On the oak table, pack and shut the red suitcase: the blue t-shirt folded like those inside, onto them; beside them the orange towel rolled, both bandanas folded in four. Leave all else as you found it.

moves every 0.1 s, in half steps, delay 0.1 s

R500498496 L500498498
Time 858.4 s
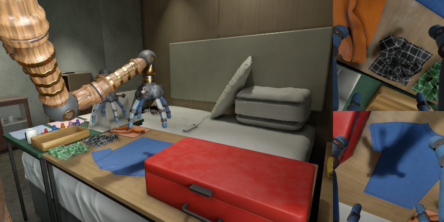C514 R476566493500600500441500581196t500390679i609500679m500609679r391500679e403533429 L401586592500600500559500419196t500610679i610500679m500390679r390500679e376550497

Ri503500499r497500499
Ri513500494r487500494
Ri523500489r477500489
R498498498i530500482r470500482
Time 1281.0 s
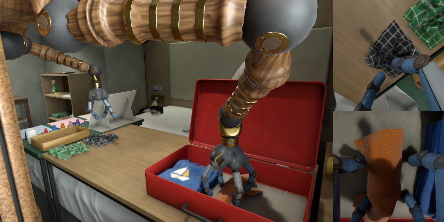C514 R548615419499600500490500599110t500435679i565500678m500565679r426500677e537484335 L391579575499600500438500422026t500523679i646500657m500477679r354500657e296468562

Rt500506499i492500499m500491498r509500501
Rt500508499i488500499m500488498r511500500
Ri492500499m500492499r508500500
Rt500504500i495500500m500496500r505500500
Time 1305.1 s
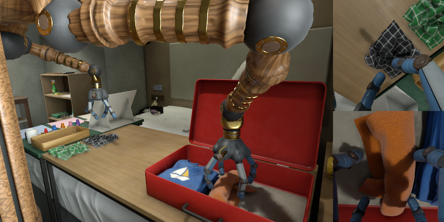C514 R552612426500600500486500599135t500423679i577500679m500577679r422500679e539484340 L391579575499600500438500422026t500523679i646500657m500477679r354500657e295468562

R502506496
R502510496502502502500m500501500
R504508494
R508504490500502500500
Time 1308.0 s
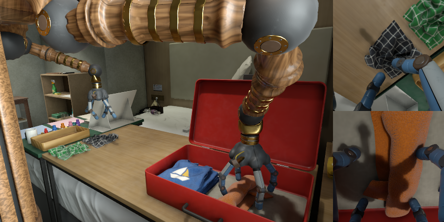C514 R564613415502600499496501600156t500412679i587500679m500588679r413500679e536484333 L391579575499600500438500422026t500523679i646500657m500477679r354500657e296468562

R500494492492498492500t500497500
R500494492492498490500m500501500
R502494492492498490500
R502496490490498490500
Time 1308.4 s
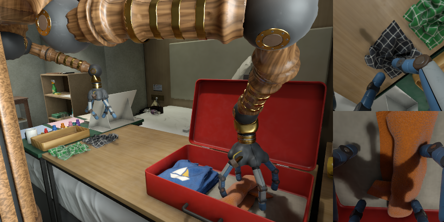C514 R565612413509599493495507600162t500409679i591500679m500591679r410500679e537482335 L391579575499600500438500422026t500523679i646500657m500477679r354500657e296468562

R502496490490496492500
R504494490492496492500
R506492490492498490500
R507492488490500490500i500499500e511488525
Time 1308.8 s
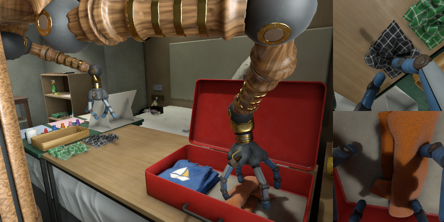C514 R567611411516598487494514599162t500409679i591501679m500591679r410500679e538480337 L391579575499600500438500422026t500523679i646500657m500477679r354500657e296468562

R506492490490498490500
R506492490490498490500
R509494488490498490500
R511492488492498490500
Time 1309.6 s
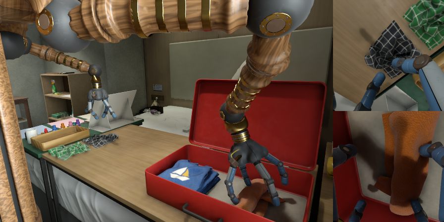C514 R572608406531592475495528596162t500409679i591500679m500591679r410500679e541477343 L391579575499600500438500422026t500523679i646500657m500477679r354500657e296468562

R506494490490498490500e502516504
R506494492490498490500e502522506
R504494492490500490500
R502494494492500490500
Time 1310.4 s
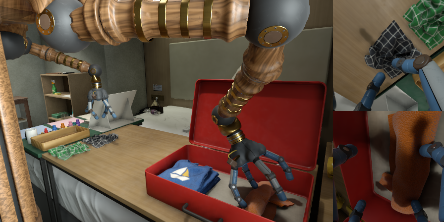C514 R575605403544582464499541591162t500409679i591500679m500591679r410500679e542481347 L391579575499600500438500422026t500523679i646500657m500477679r354500657e296468562

R504494494490498490500e500526504
R504494492492500490500
R506494490492500490500e503516516
R508496492490500490500e505514518
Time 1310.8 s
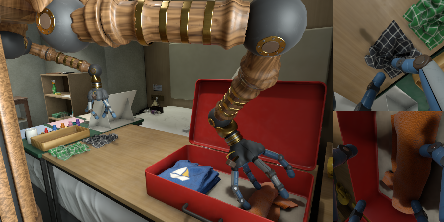C514 R577604402551576460501546589162t500409679i591500679m500591679r410500679e542485348 L391579575499600500438500422026t500523679i646500657m500477679r354500657e296468562

R511496488490500492500
R515494487492500492500
R515494485494500492500e500510504
R515496485494500492500e496518494
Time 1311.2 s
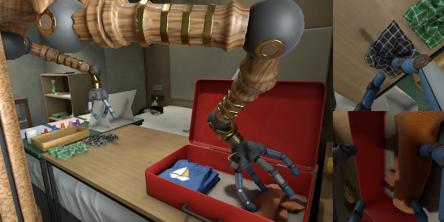C514 R580603399555571455504551586162t500409679i591500679m500591679r410500679e543487350 L391579575499600500438500422026t500523679i646500657m500477679r354500657e295468562

R515498485496500494500e494524492
R515498485496500496500e494518490
R511498488e496512494
R504498494498500498500
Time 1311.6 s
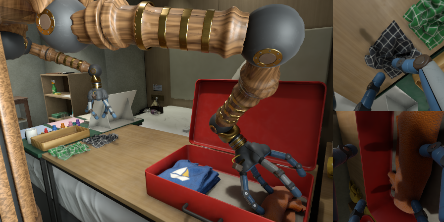C514 R584603396557568454506553585162t500409679i591500679m500591679r410500679e541490347 L391579575499600500438500422026t500523679i646500657m500477679r354500657e295468562

R502498498
hold
R498498498
hold
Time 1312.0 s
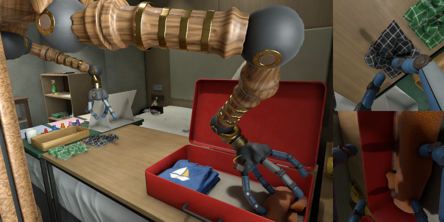C514 R584603396557567453506554584162t500409679i591500679m500591679r410500679e541490347 L391579575499600500438500422026t500523679i646500657m500477679r354500657e295468562

hold
hold
R500498498500500498500
R502498496
R504498494
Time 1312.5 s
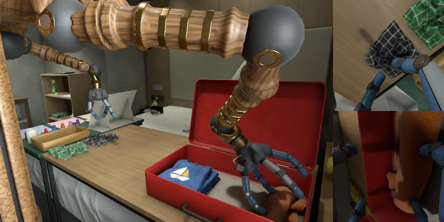C514 R584603396558567453506553584162t500409679i591500679m500591679r410500679e541490347 L391579575499600500438500422026t500523679i646500657m500477679r354500657e295468562

R506498490
R509498488
R509498488
R509498488502500498500
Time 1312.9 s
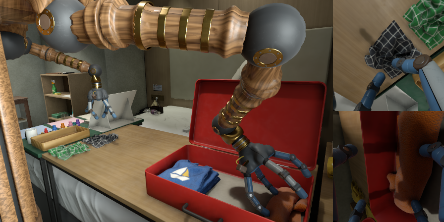C514 R586602394558567453506554584162t500409679i591500679m500591679r410500679e541489346 L391579575499600500438500422026t500523679i646500657m500477679r354500657e295468562

R509498488502502498500
R509498488
R510498490
R510498490
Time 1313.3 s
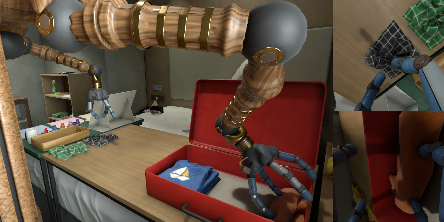C514 R589602391558567453508553585162t500409679i591500679m500591679r410500679e540489344 L391579575499600500438500422026t500523679i646500657m500477679r354500657e295468562

R508498490
R508496490
R511496488e494510490
R510496490e491520484
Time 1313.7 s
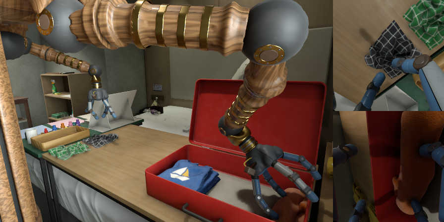C514 R591602390558567453507553585162t500409679i591500679m500591679r410500679e540489342 L391579575499600500438500422026t500523679i646500657m500477679r354500657e295468562

R506496490i500501500e491518484
R504496494e494512492
R504496496500500498500
R502498496
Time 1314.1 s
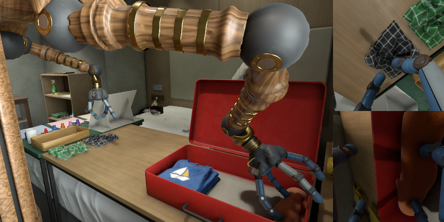C514 R593601388558567453508553585162t500409679i591500679m500591679r410500679e538491339 L391579575499600500438500422026t500523679i646500657m500477679r354500657e296468562

hold
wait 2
R494496504
R488490509502500502500i501499500
R479484515504500504500
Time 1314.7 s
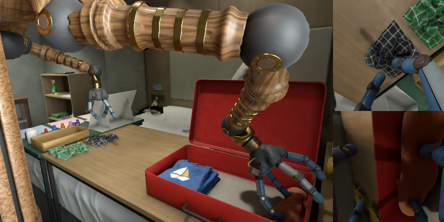C514 R592601389558567453508553585162t500409679i591500679m500591679r410500679e538491339 L391579575499600500438500422026t500523679i646500657m500477679r354500657e296468562

R473478517506500506500
R471472517508498510500i499500500
R471466515507496514500
R471462513509496516500
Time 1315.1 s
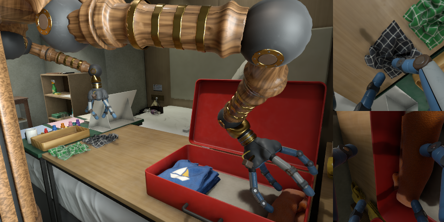C514 R586596393554573457503549587162t500409679i591500679m500591679r410500679e537487336 L391579575499600500438500422026t500523679i646500657m500477679r354500657e296468562

R473462511509496516500
R476462509509496516500e493462480
R476462505509496518500
R478466503509496518500
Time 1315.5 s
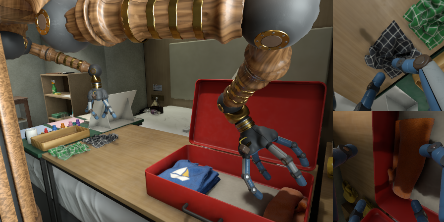C514 R580588395546581464495543590162t500409679i590500679m500591679r410500679e535479330 L391579575499600500438500422026t500523679i646500657m500477679r354500657e295468562

R478470501509494516500
R478472499509492516500
R478474497509490516500
R478476497507490514500
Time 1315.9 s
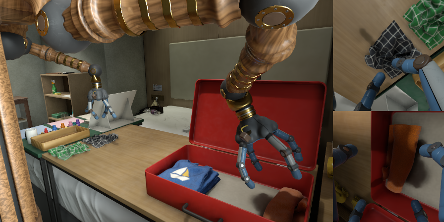C514 R575582396536589472485535592162t500409679i590500679m500591679r410500679e531473323 L391579575499600500438500422026t500523679i646500657m500477679r354500657e295468562

R476476497507490514500
R478476499509490514500
R478478497509490514500
R476478495509490514500
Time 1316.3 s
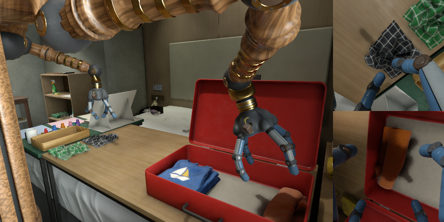C514 R571578396529594480474528592162t500409679i590500679m500591679r410500679e526469317 L391579575499600500438500422026t500523679i646500657m500477679r354500657e296468562

R476478493507490514500
R478480493507490514500
R478482493509490516500
R478484493509490516500
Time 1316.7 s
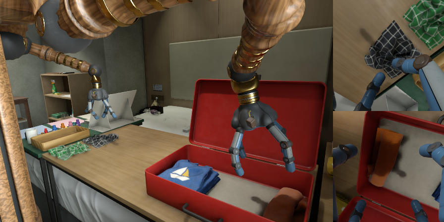C514 R565573395519597488464519591162t500409679i590500679m500591679r410500679e521466311 L391579575499600500438500422026t500523679i646500657m500477679r354500657e296468562

R478484491509488514500e483488483
R478486489507488514500
R479486487507490514500
R481490487507492514500
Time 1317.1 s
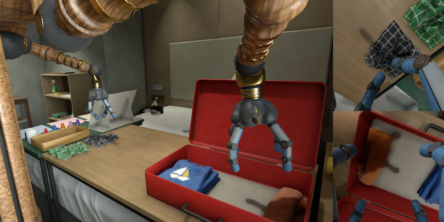C514 R561571394509599495454509589162t500409679i590500679m500591679r410500679e517464306 L391579575499600500438500422026t500523679i646500657m500477679r354500657e296468562

R482492489507492512500
R486494491506494508500
R490496494504496506500
hold
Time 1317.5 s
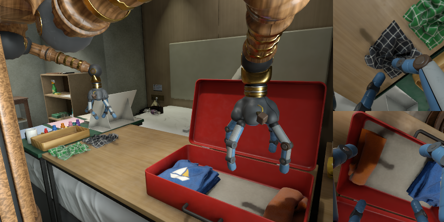C514 R557569392501600500449501586162t500409679i590500679m500591679r410500679e514464303 L391579575499600500438500422026t500523679i646500657m500477679r354500657e296468562

hold
hold
R488498507t500506500i495500500m500494500r505500500 L500498502500498498500t500506500m500494500
R473496517500502500500t500511500i489500500m500489500r511500500 L504498506500494498500t500511500m500489500
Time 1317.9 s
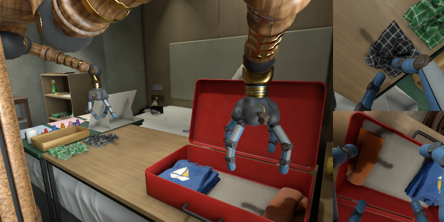C514 R557569392500600500449500586162t500409679i590500679m500591679r410500679e514465303 L391579575500600500438500422027t500523679i646500657m500477679r354500657e295468562

R459494530t500511500i488500500m500488500r512500500 L506500508500490500500t500513500m500487500
R446494542500504500500t500507500i488500500m500488500r512500500e517496517 L508502510500488500500
R436494551500504500500t500504500i488500500m500488500r512500500e525496527 L509502512500488500500
R429494557500504500500t500504500i488500500m500488500r512500500e531502533 L511502515500486500500
